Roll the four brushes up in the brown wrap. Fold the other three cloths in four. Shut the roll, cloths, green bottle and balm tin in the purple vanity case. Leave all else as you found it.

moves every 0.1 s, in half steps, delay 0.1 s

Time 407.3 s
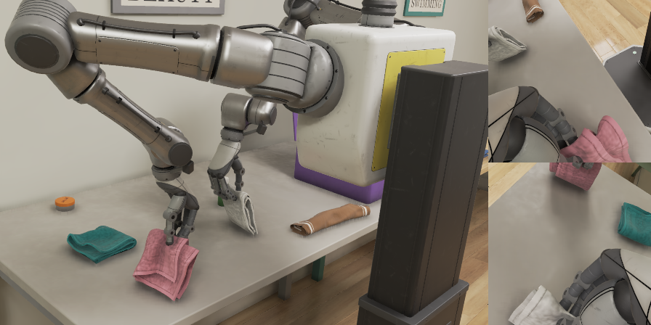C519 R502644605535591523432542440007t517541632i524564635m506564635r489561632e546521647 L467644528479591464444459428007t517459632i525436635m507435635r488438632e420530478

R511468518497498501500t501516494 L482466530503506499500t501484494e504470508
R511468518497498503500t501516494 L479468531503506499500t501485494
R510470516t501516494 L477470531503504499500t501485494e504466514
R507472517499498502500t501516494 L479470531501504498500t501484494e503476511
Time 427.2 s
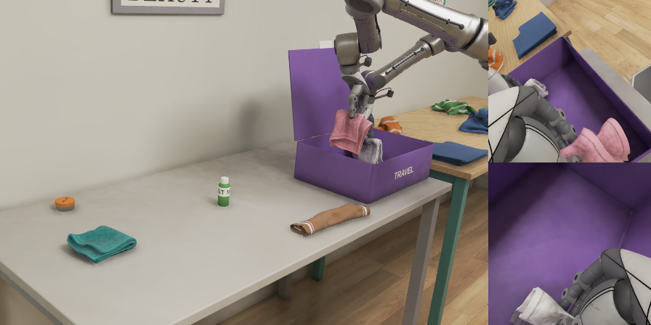C519 R629648771539587530438549439006t517541634i525563636m507563635r489558632e694541764 L596606695483595475432470433007t517458632i525436635m507434635r488438632e580506617

R487522483503500499500t502519493 Lt501485494
R487524481503500499500t502519493 Lt501485494
R487522483503500499500t502519493e470530476 Lt501485494
R487522483503500499500t502519493e471528474 Lt501485494
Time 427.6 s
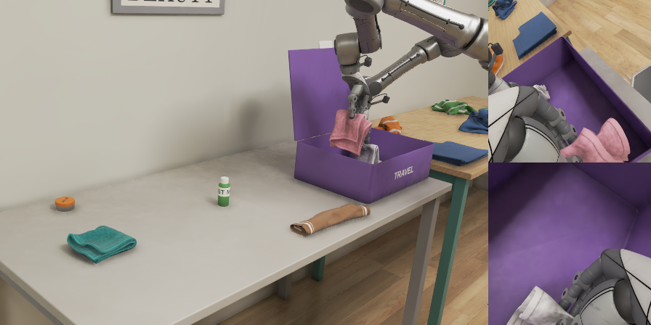C519 R626653768540586531439551439006t517541634i525563636m507563635r489558632e690546761 L596606695483595475432470433007t517458632i525436635m507434635r488438632e580506617

R485522482t502519492 Lt501485494
R487522481t502519492 Lt501485494
R487524481t502519492 Lt501485494
R488524484501500498500t502519493 Lt501485494
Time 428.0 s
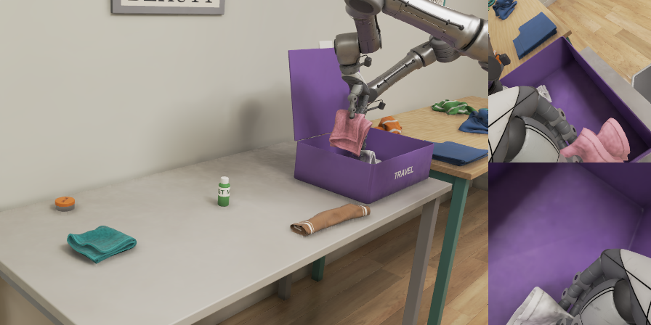C519 R623658764541586532439552440006t517541633i525563636m507563635r489558632e686551756 L596606695483595475432470433007t517458632i525436635m507434635r488438632e580506617

R488522484t502519493 Lt501485494
R490520486t502519493 Lt501485494
R493522489t502519493 Lt501485494
R497520491t502519492 Lt501485494
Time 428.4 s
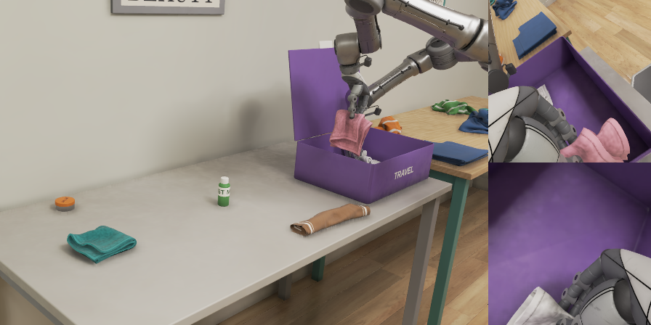C519 R620663761542585532439552440006t517541634i525563636m507563635r489558632e683557752 L596606695483595475432470433007t517458632i525436635m507434635r488438632e580506617

R498516493t502519493 Lt501485494
R500512494t502519493 Lt501485494
Rt502519493 Lt501485494
Rt502519492 Lt501485494
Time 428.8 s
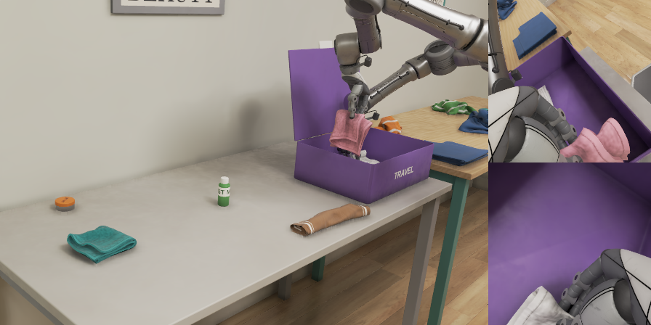C519 R619666760542585532439552440006t517541634i525562636m507563635r489558632e682560750 L596606695483595475432470433007t517458632i525436635m507434635r488438632e580506617

Rt502519492 Lt501485494
Rt502519492 Lt501485494
Rt502520493 Lt501485494
R504500499t502520493 Lt501485494
R503498499t502518494i498489496 Lt501485494
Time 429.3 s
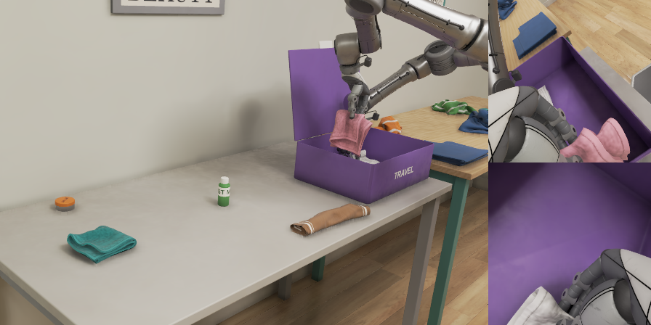C519 R618666760542585532439552440006t517540633i525562635m507562635r489558632e682560750 L596606695483595475432470433007t517458632i525436635m507434635r488438632e580506617

R503498499499500502500t501514496i498491497m500495498 Lt501485494
R503498499t501511496i498492497m500496498 Lt501485494
R503496499t500508498i499494498m500498499r500501500 Lt501485494
R501496498499500502500t500501499i500499499m500500499r500504500 Lt501485494
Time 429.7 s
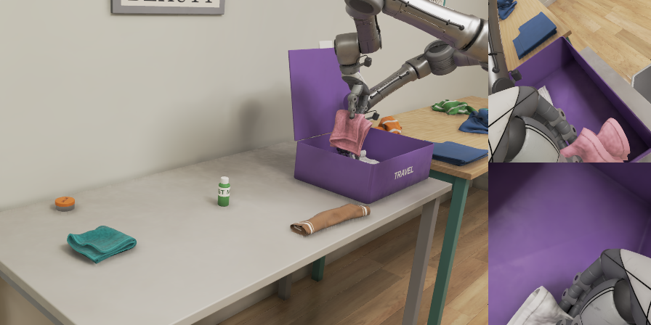C519 R618666760541585532439552440007t517540634i525562636m507563635r489558632e682559750 L596606695483595475432470433007t517458632i525436635m507434635r488438632e580506617

R501494498497500503500t499495501i500505500m500505500r500509500 Lt501485494
R501494496t500497501i500502500m500501500r500506499 Lt501485494
R501494496t499495500i500504500m500504500r500506500 Lt501485494
R499494496499500502500t500498500i500501500m500501500r500502500 Lt501485494
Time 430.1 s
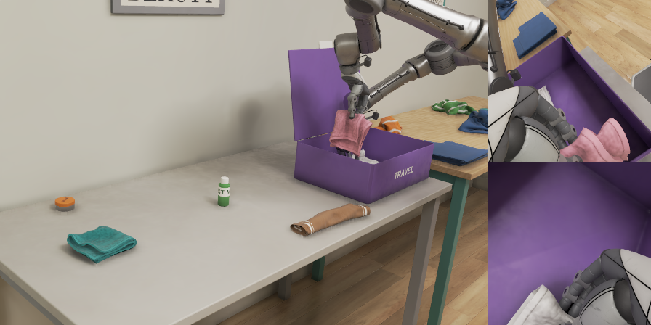C519 R617666759540586531439550439015t516535635i525566636m507566635r489566631e682559751 L596606695483595475432470433007t517458632i525436635m507434635r488438632e580506617

R497492495t499495499i500504500m500505500r500505500e493500489 Lt501485494
R498494493497500503500t500499500i500501500m500501500r500501500 Lt501485494
R495494490t500497500i500504500m500504500r500504500 Lt501485494
R495496490497500503500t500499500i500502500m500502500r500502500 Lt501485494
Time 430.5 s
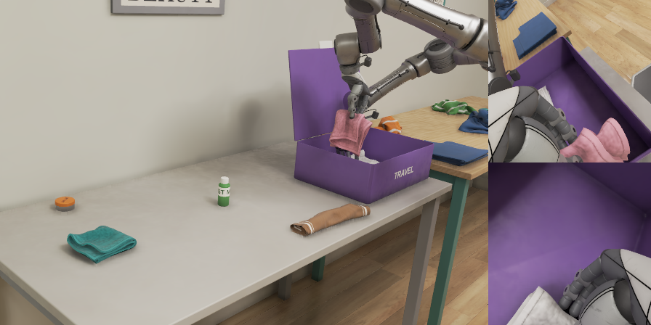C519 R616665758539587530438549439022t515531634i525569636m507569635r489570631e681558750 L596606695483595475432470433007t517458632i525436635m507434635r488438632e580506617

R493496489497500503500t499496500i500505500m500505500r500505500 Lt501485494
R495496490497500503500t500499500i500501500m500501500r500501500 Lt501485494
R497494491496500505500t499496500i500503500m500504500r500504500 Lt501485494
R500488494496500507500t500499500i500501500m500501500r500501500 Lt501485494
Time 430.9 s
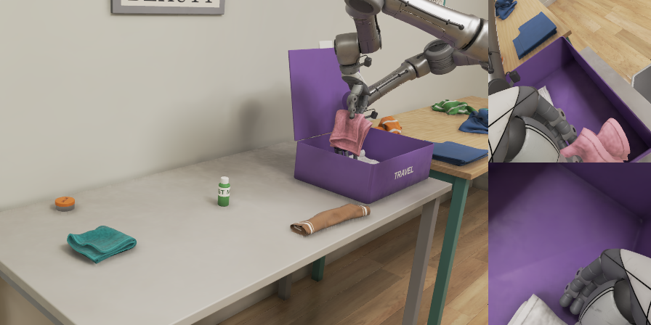C519 R614664756537589528437546438029t515528634i525573636m507573635r488574631e681559750 L596606695483595475432470433007t517458632i525436635m507434635r488438632e580506617

R504480495493500508500t499496500i500504500m500504500r500504500 Lt501485494
R507468498491500510500t500499500i500501500m500501500r500501500 Lt501485494
R511452497487500513500t499496500i500504500m500504500r500504500 Lt501485494
R514440496485500514500t500499500i500501500m500501500r500501500e535462541 Lt501485494
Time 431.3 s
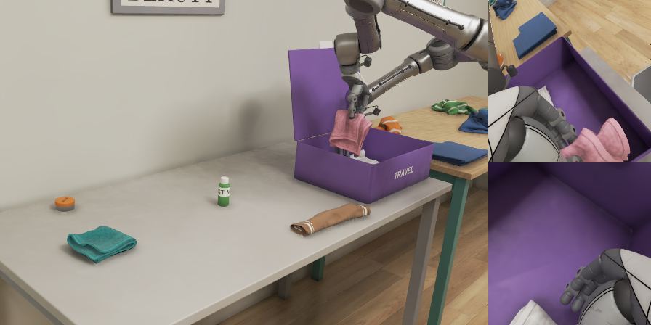C519 R614658755530593522434537435035t514526634i525576636m507576635r488577631e687553757 L596606695483595475432470433007t517458632i525436635m507434635r488438632e580506617

R516440495488500511500t499496500i500504500m500504500r500504500 Lt501485494
R516444495491500508500t500499500i500501500m500501500r500501500 Lt501485494
R518446495494502506500t499496500i500504500m500504500r500504500 Lt501485494
R524448497494502504500t500499500i500501500m499500500r500501500 Lt501485494
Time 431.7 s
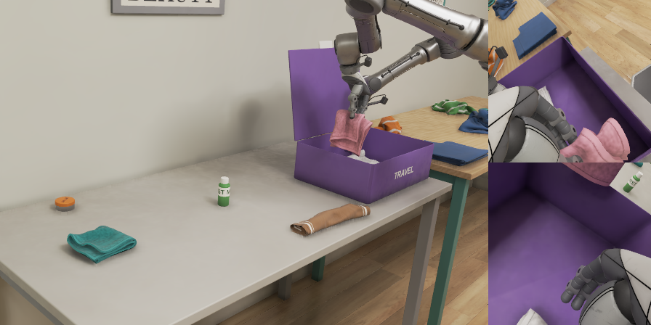C519 R616647754523596516431528433041t514523634i525579636m507580635r488580631e694544764 L596606695483595475432470433007t517458632i525436635m507434635r488438632e580506617

R528448499494502504500t499496500i500504500m500504500r500504500e529464522 Lt501485494
R529448501495504503500t500499500i500501500m500501500r500501500e530460518 Lt501485494
R532448500495504503500t499496500i500504500m500504500r500504500e530462518 Lt501485494
R534450500495504503500t500499500i500501500m500501500r500501500 Lt501485494
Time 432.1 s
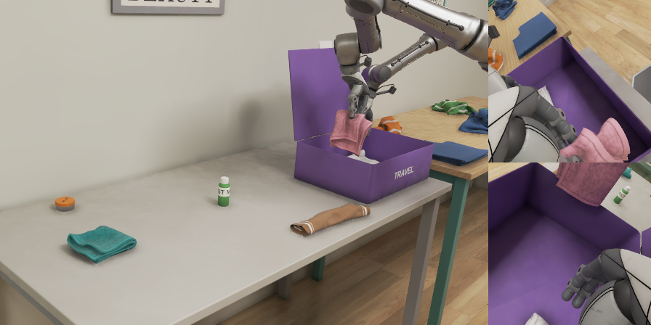C519 R622636754521597512429523434047t513520634i525582636m507583635r488583631e701533769 L596606695483595475432470433007t517458632i525436635m507434635r488438632e580506617

R533454502497504503500t499496500i500504500m500503500r500503500 Lt501485494
R531458502497504501500t500499500i500501500m500501500r500501500 Lt501485494
R529462501497504501500t499496500i500504500m500504500r500504500 Lt501485494
R527468500t499494500i500506500m500506500r500506500 Lt501485494
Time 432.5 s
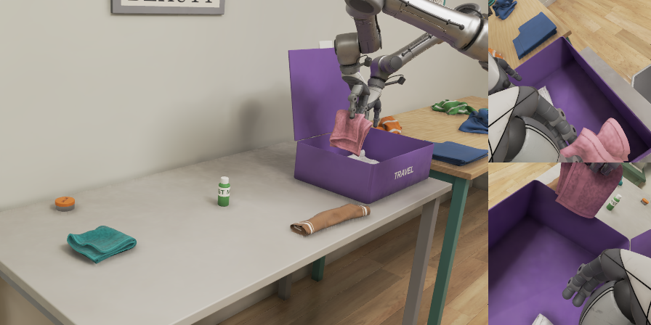C519 R628627754519598509427520435052t513517634i525585636m507585635r488586631e709526772 L596606695483595475432470433007t517458632i525436635m507434635r488438632e580506617

R523474501498502499500 Lt501485494
R518482502498502499500 Lt501485494
R511490499 Lt501485494
R504496499 Lt501485494
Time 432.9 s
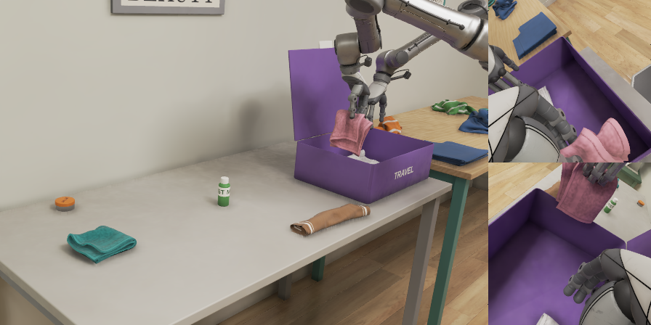C519 R631624754519598508426520436063t512512634i525591636m507590635r488591631e713523773 L596606695483595475432470433007t517458632i525436635m507434635r488438632e580506617

Lt501485494
Lt501485494
R504498499t500498500i500501500m500502500r500502500 L502498501t501485494
R512492502499502502500 L498500512t501485494
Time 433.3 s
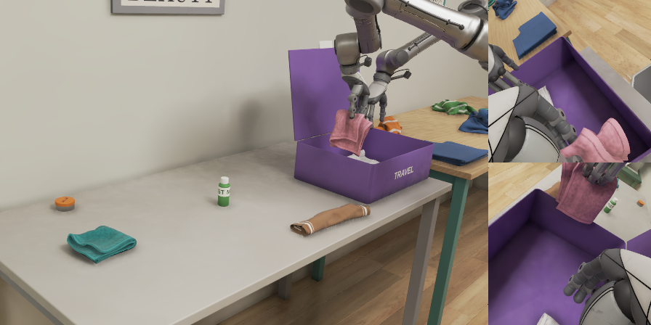C519 R631624754519598508426520436064t512511634i525591636m507591635r488591631e713523773 L596606695483595475432470433007t517458632i525436635m507434635r488438632e580506617

R520486504499504504500i500501500 L492502525t501485494
R527480509499504504500t500497500i500503500m500502500r500502500e527488509 L486502536499500502500t501485494
R532478511497504503500m500503500r500503500e529488509 L484504543t501485494
R532476511497504503500t499497500i500504500m500503500r500503500e535486509 L481508546499500502500t501485494
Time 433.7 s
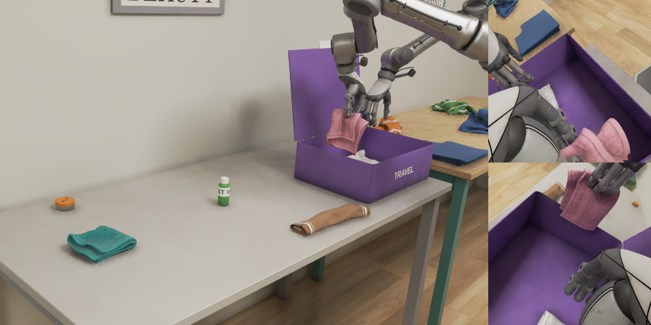C519 R637620756517598506423517438070t512508634i525594636m507594635r488595631e719519775 L593607703483595474432469433007t517458632i525436635m507434635r488438632e580509623

R533478509497504503500t500497500m500503500r500503500 L479510546499500502500t501485494
R530480505 L478512543499500504500t501485494
R526482504497502501500 L479514539t501485494
R522484503500502500500 L475522538499500504500t501485494e506532552
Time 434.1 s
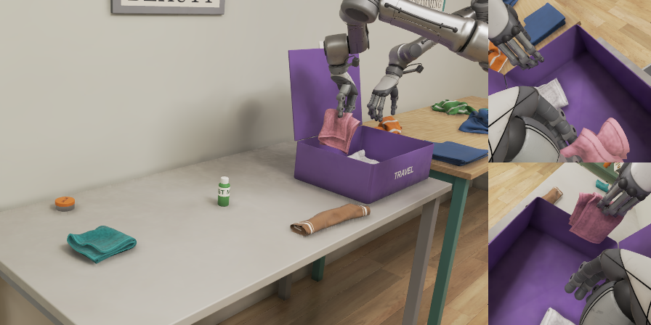C519 R642616758515599504422515439075t511506634i525596636m507596635r488597631e727517777 L588610712481594473433468433007t517458632i525436635m507434635r488438632e580514632

R522486503 L473532538497500503500t501485494e509536556
R518488502 L476540536496502505500t501485494e509544556
R516490501 L479546531t501485494e509548551
R513494500 L487548521498500506500t501485494
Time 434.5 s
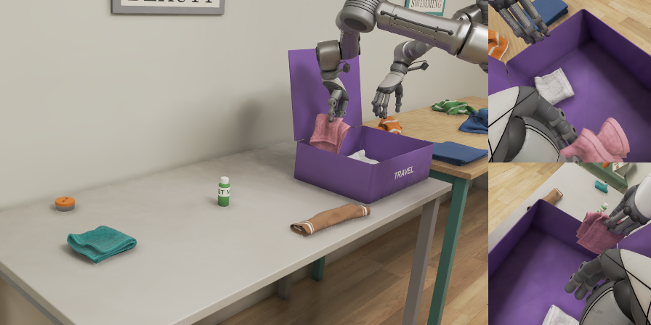C519 R645614759515599505422515440075t511506634i525596636m507596635r488597631e731514777 L582618719479593470433464435007t517458632i525436635m507434635r488438632e582521643

R510496501 L492546510498500506500t501485494
L498548499496500505500t501485494
R506498500 L501552496496500505500t501485494r500502500
L501552496496500505500t501485494e509534530
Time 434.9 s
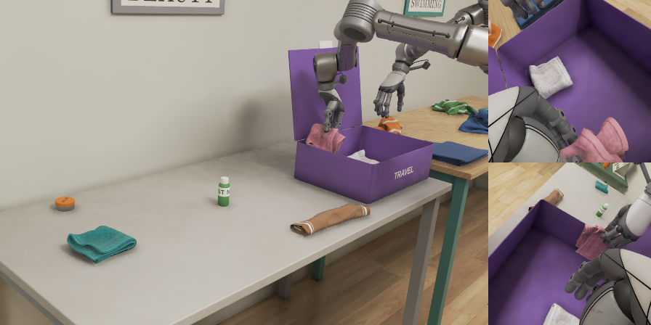C519 R647614759515599505422515440075t511506634i525596636m507597635r488597631e732514777 L581629721476592468435460435007t517458632i525436635m507435635r488438632e583528648

R504498501 L499548496496502505500t501485494
L499538496496502505500t501485494
L501528496t501484494
R503498499 L501512496499500502500t501484494
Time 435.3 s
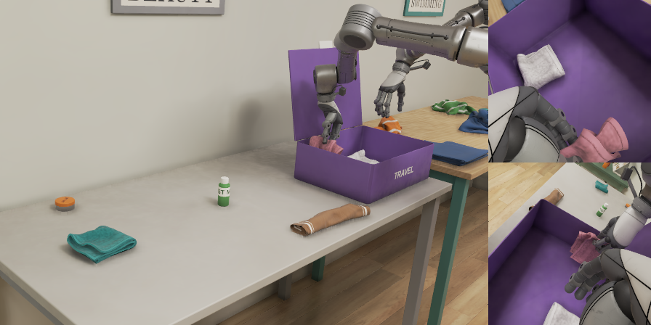C519 R647614760515599505422515440075t511506634i525596636m507597635r488597631e733514778 L581638721474590465435457437007t517459632i525437635m507435635r488439632e585533651

L501502496t501484494
Lt501484494
R501498496 Lt501484494
Lt501484494
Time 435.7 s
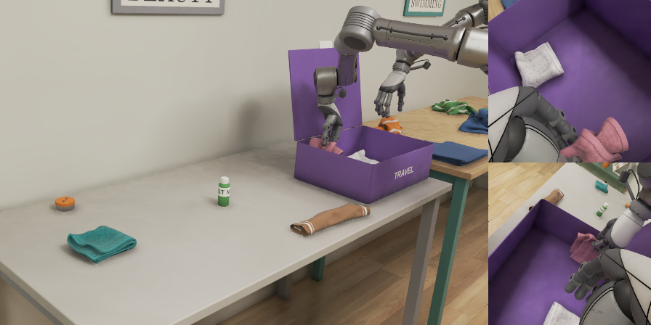C519 R647614760515599505422515440075t511506634i525596636m507597635r488597631e733514778 L581639720473590465436456437007t517459632i525437635m507435635r488438632e585533652

Lt501484494
Lt501484494
Lt501484494
Lt501484494
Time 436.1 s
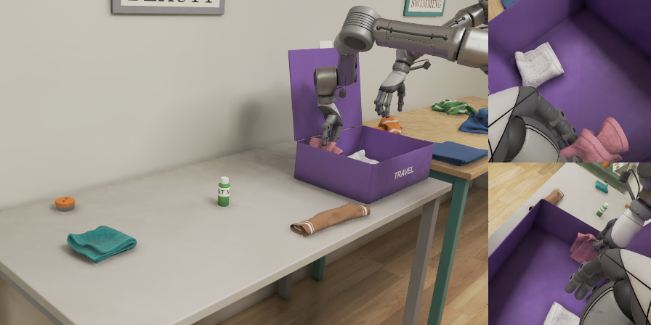C519 R647614760515599505422515440075t511506634i525596636m507597635r488597631e733514778 L581639720473590465436457437007t517459632i525437635m507435635r488438632e585533652

Lt501484494
Lt501484494
Lt501484494
Lt501484494
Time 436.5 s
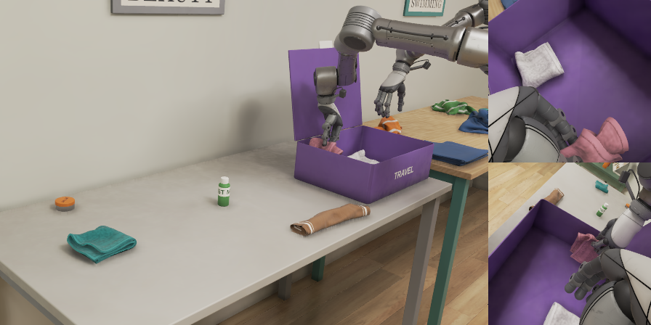C519 R647614760515599505422515440075t511506634i525596636m507597635r488597631e733514778 L581639720473590465436457437007t517459633i525437635m507435635r488438632e585533652

L504502499499500502500t501484494
L506508502t501484494
L509514505497500503500t501484494
L512518508497500503500t501484494
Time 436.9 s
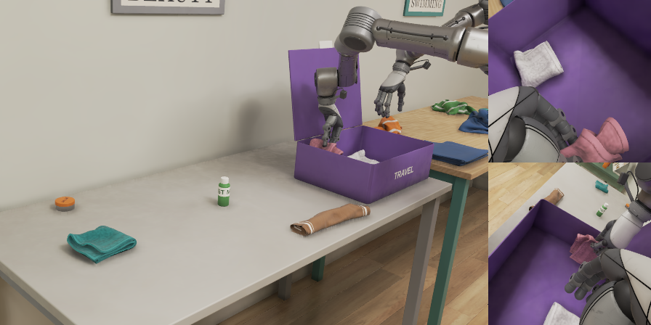C519 R647614760515599505422515440075t511506634i525596636m507597635r488597631e733514778 L581640721472589464436455437007t517459633i525437635m507435635r488438632e586534653

L515520511497500503500t501484494r500502499
L515520511497500503500t501484494
L515520511497500503500t501484494
L515520511499500504500t501484494
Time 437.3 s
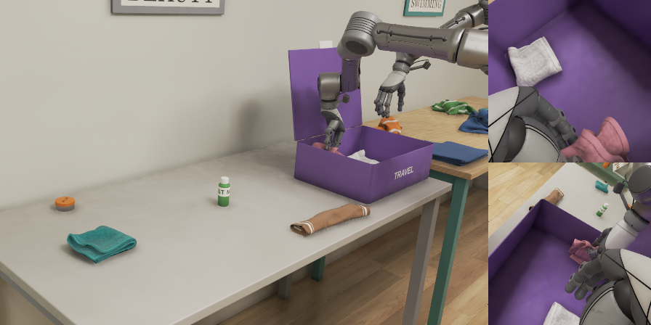C519 R647614760515599505422515440075t511506634i525596636m507597635r488597631e733514778 L584645724470587462438452438007t517459633i525437635m507435635r488439632e588538658

L515520511499502504500t501484494e517520531
L515520511t501484494
L517522514499500504500t501484494m500506498
L519524513t501484494
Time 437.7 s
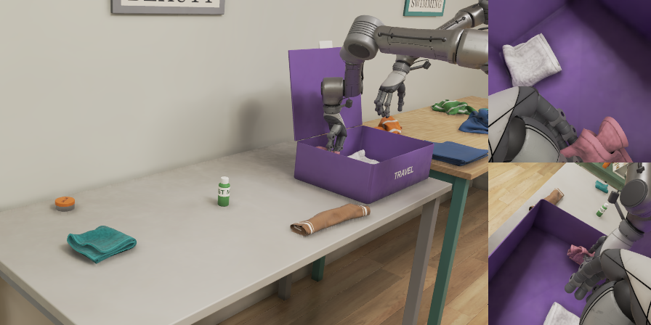C519 R647614760515599505422515440075t511506634i525596636m507597635r488597631e733514778 L587650727468586461438450439007t517459633i525437635m507435635r488439632e592541663

L517522512497500501500t501484494i499511496
L517522512t501484494
L517522514499500502500t501484494m499506497
L517522514t501483494
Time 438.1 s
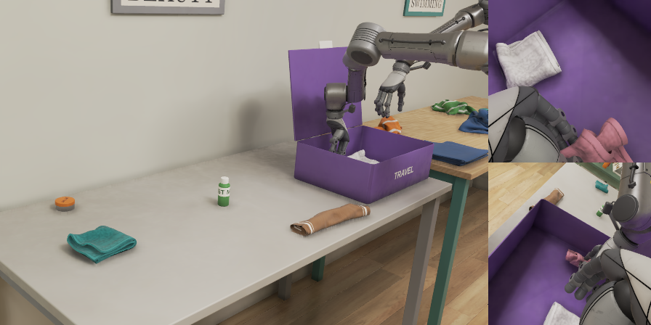C519 R647614760515599505422515440075t511506634i525596636m507597635r488597631e733514778 L591655730468585459439448440007t517459633i525437635m507435635r488439632e595546667

L517522512t501483494
L515522511t501483494
L515522511t501483494
L514522509t501483494r500502499
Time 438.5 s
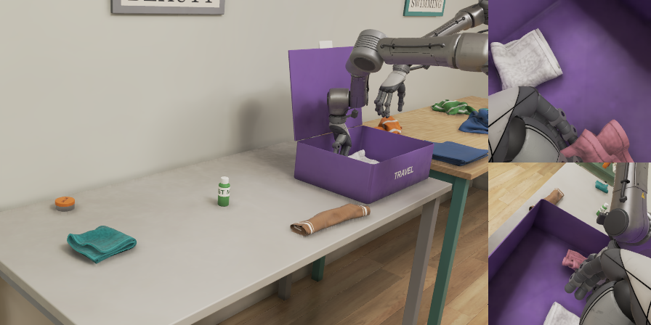C519 R647614760515599505422515440075t511506634i525596636m507597635r488597631e733514778 L594661734467585459439448440007t517459633i525437635m506435635r488439632e599551670

L513522506t501483493i498511496e521528519
L509520505t501483493
L507516504t501483493
L508512502t501483494m500507498
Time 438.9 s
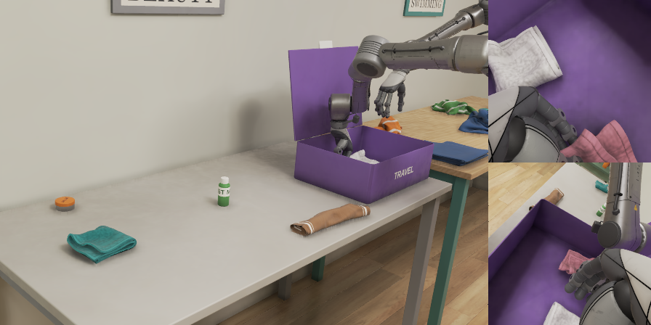C519 R647614760515599505422515440075t511506634i525596636m507597635r488597631e733514778 L596665735467585459439448440007t517459633i525437635m506435635r488439632e602555673

L504508499t501483494
Lt501483494
Lt501483493i498512496m500507497r500503500
Lt501483493
Lt501483493
Lt501483493
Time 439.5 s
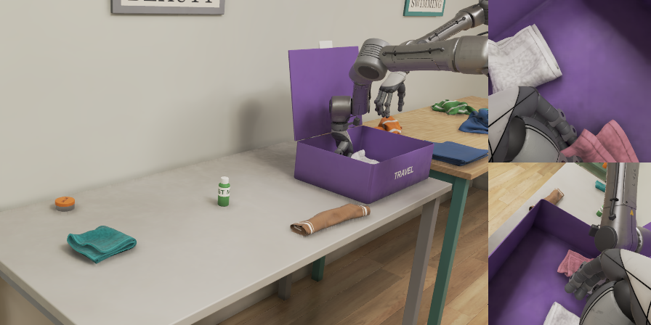C519 R647614760515599505422515440075t511506634i525596636m507597635r488597631e733514778 L596666736467585459439448440006t517459633i524437635m506436635r488440632e602557673

Lt501482493i499512496
L499496496t501482493
Lt501482493
Lt502482493m500507497
L501498496t502482493
Lt502482493
Lt502482493
Lt502482493
Lt501484494
L503496499t501486495i499510497m500506498
Lt501486496
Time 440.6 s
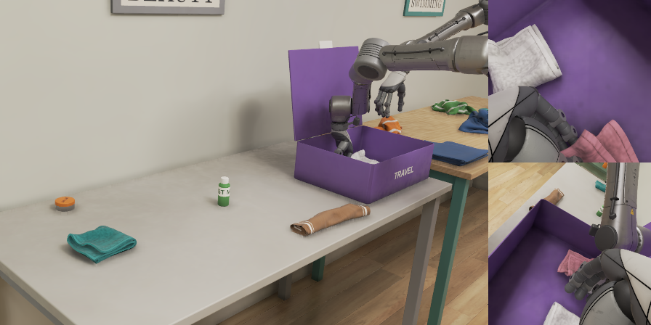C519 R647614760515599505422515440075t511506634i525596636m507597635r488597631e733514778 L596666736467585459439448440006t517459633i525437635m506436635r488440632e602556673

L503496499t500491498i499506498m500504499r501500499
L504496499501500498500t499500500i500500499m500500499r501496499
L504494499t499506501i500495500m500497500r500492499
L504494499503500499500t499504500i500499499m500500499r500495499
